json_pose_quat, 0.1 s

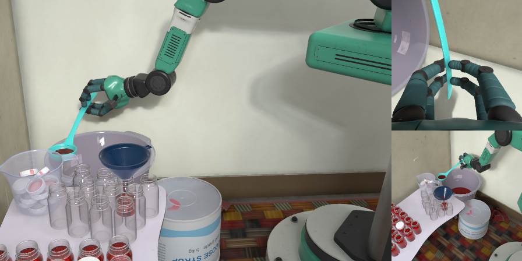R 756 320 421, 84 41 -35, 22 33 92, 0, tips 18 -20 149, 18 -7 134, -18 -7 134, -18 -21 148. Camera -198 1055 872, 54 -73 -42, -79 -61 4
{"arm": {"position": [0.756, 0.320, 0.421], "rotation": [0.348, 0.363, 0.738, 0.451], "gripper": 0.000, "thumb": [0.018, -0.020, 0.149], "index": [0.018, -0.007, 0.134], "middle": [-0.018, -0.007, 0.134], "ring": [-0.018, -0.021, 0.148]}}

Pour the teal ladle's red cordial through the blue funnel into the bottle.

{"arm": {"position": [0.748, 0.315, 0.477], "rotation": [0.363, 0.341, 0.747, 0.440], "thumb": [0.018, -0.013, 0.147], "index": [0.018, -0.010, 0.131], "middle": [-0.018, -0.011, 0.131], "ring": [-0.018, -0.016, 0.147]}}
